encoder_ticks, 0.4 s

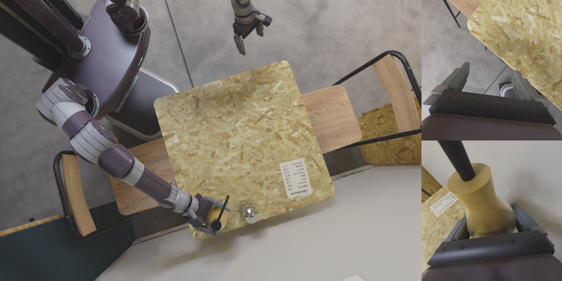R joints 15 34 29 73 143 17 30, 697 -318 910, 85 -5 -52, -6 -100 -1, 84. L joints 26 16 30 91 34 29 111, 500 336 880, 38 -11 -92, -27 -96 1, 94. Torso joints 598. Camera 591 -178 1855, -5 10 -99, 89 46 0
2218,2429,2377,2876,3673,2238,2392,84,2346,2226,2393,3082,2430,2382,3311,94,598

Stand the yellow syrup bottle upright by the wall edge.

2245,2481,2393,2813,3708,2237,2358,73,2347,2225,2395,3083,2431,2382,3308,94,599
